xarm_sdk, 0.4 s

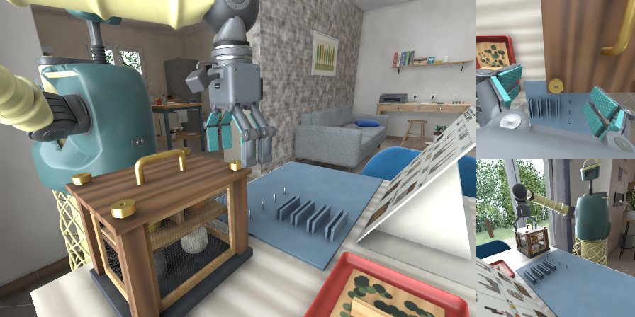R 771 -219 216, 1 -1 -100, -88 48 -1, 112. Base. Camera 970 -546 328, -49 82 -29, 86 50 -3
arm.set_servo_cartesian([770.9, -218.9, 215.9, -179.4, -0.1, -118.4])
arm.set_gripper_position(848)
base.move(0.0, 0.0, 0.0)

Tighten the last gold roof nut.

arm.set_servo_cartesian([769.8, -218.6, 267.3, -179.4, -0.1, -118.4])
base.move(0.0, 0.2, 0.0)
